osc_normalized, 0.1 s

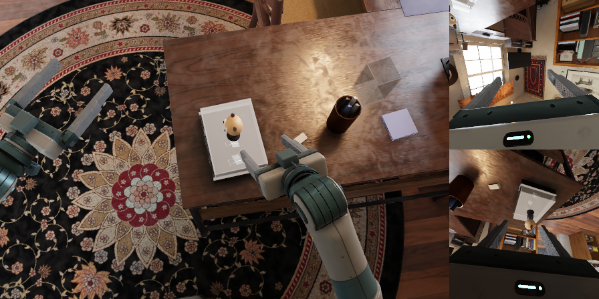R 650 148 206, 34 58 -74, -85 52 2, 88. L 511 525 329, 99 10 -7, -11 98 -13, 128. Camera 363 42 1069, 26 20 -95, 59 -81 -1

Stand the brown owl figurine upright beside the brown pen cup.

[0.015, 0.114, -0.041, -0.059, 0.037, -0.029, -0.37, 0.000, 0.000, 0.000, 0.000, 0.000, 0.000, -1.00]
